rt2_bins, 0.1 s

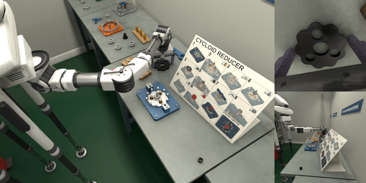R 852 11 13, 0 0 -100, -96 26 0, 110. Base. Camera 411 -754 846, 21 60 -77, 90 -42 -9

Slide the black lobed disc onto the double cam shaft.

0 128 128 128 128 128 128 47 128 128 128
